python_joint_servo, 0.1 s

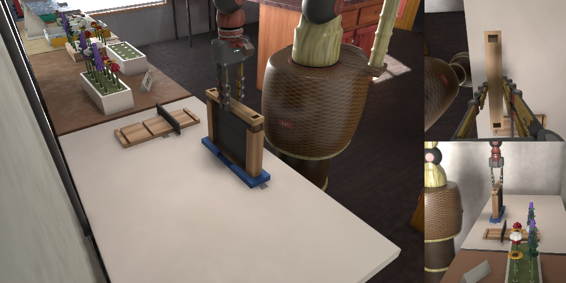R joints 8 5 20 123 4 31 95, 444 -50 217, 2 3 -100, 95 -30 1, 35. Torso joints 305. Base. Camera 1081 458 628, -60 -57 -56, -66 75 -4
arm.servo_j([0.147, 0.094, 0.346, 2.139, 0.072, 0.548, 1.665])
arm.gripper.move(0.035)
torso.move(0.305)
base.move(0.000, 0.000, 0.000)

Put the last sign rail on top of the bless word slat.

arm.servo_j([0.145, 0.099, 0.351, 2.139, 0.072, 0.539, 1.667])
arm.gripper.move(0.001)
